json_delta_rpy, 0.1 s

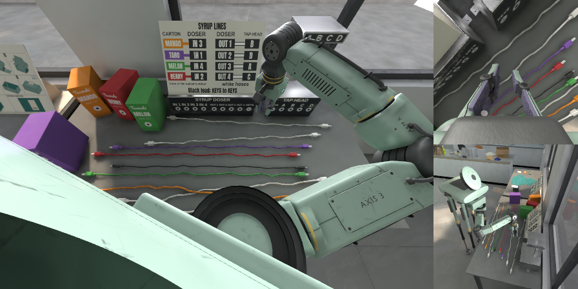R 690 32 147, 18 -6 -98, -33 -94 -1, 25. Base. Head 24 57. Camera 220 29 549, 50 22 -84, 41 -91 0

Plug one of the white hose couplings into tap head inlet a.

{"arm": {"position": {"x": 12.8, "y": -24.5, "z": -6.1}, "rotation": {"roll": 0.2, "pitch": -0.3, "yaw": -5.8}}}
